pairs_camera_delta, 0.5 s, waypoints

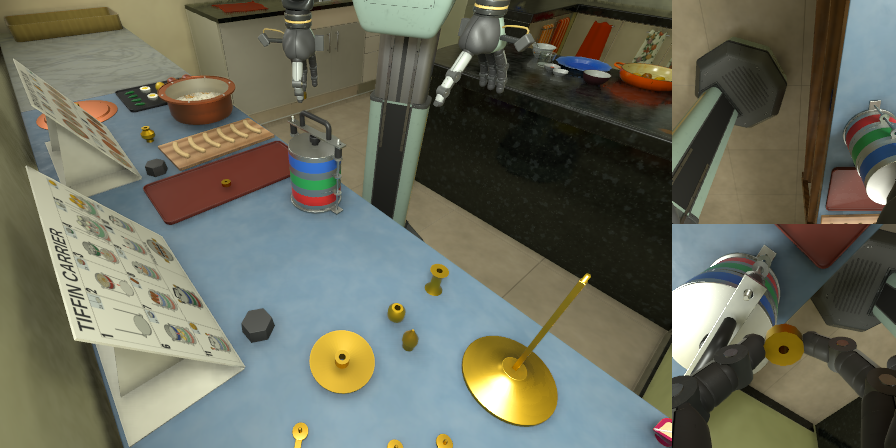R -87 -332 866, -2 75 67, 9 -66 75, 20, tips 0 -20 144, 23 77 145, 0 18 146, -23 80 144. L 280 -280 734, -2 74 67, -82 37 -43, 126, tips 0 85 139, 23 -84 140, 0 -84 140, -23 -84 140. Base. Camera 1456, 2 -75 -67

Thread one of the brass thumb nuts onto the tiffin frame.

R: position x=+68 y=+30 z=-94 rotation rx=-0.2 ry=-5.7 rz=-5.3 grip=-15 thumb thumb_x=+0 thumb_y=+14 thumb_z=-5 index index_x=+0 index_y=+0 index_z=+0 middle middle_x=+0 middle_y=-22 middle_z=-9 ring ring_x=+0 ring_y=-1 ring_z=+1 | L: position x=+1 y=+0 z=+0 rotation rx=+0.0 ry=-0.1 rz=+0.1 thumb thumb_x=+0 thumb_y=+0 thumb_z=-1 index index_x=+0 index_y=-1 index_z=+0 middle middle_x=+0 middle_y=+0 middle_z=+0 ring ring_x=+0 ring_y=+0 ring_z=+0 | base forward=+0 left=+0 turn_left=+0.0
